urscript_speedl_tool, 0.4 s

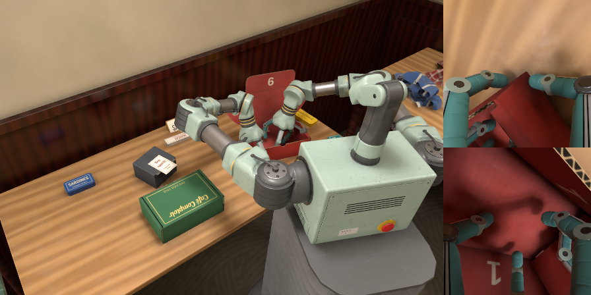R 221 987 1133, -25 96 -6, -90 -26 -35, 73, tips 0 -44 146, 39 22 147, -39 23 146. L 142 994 1035, 26 92 -30, -96 23 -13, 34, tips 0 26 137, 19 -11 140, -22 -16 140. Base. Camera 1796, 0 67 74, 100 0 0

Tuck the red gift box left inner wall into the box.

speedl(in_tool([0.000, 0.000, 0.000, 0.00, 0.00, 0.00]), a=5) # right
rq_move(120) # right
set_thumb([0.000, 0.000, 0.000]) # right
set_index([0.000, 0.000, 0.000]) # right
set_middle([0.000, 0.000, 0.000]) # right
speedl(in_tool([-0.004, 0.005, 0.013, 0.01, 0.02, -0.01]), a=5) # left
rq_move(235) # left
set_thumb([0.000, -0.030, -0.026]) # left
set_index([-0.025, 0.014, -0.039]) # left
set_middle([0.024, 0.014, -0.038]) # left
set_base([0.000, 0.000, 0.000])
